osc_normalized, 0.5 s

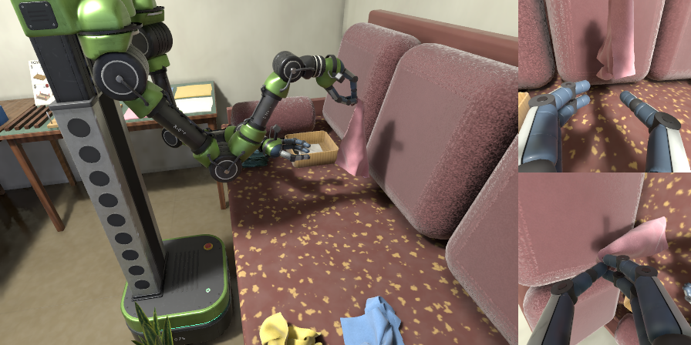R 715 -160 1112, 69 1 -72, -71 -19 -68, 0, tips 0 -5 145, 12 7 147, -12 2 147. L 588 -108 903, 95 -26 -15, -26 -97 0, 42, tips 0 31 145, 12 -29 147, -12 -29 147. Base. Camera 322 -1043 1454, 9 83 -55, 99 -14 -5

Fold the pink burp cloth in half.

[0.000, 0.000, 0.000, 0.000, 0.000, 0.000, 1.00, 0.000, 0.000, 0.000, 0.000, 0.000, 0.000, 0.000, 0.000, 0.000, 0.184, 0.021, -0.014, 0.000, -0.004, -0.535, 0.54, 0.000, -0.017, 0.000, 0.000, 0.020, 0.000, 0.000, 0.019, 0.000, 0.000, 0.000, 0.000]
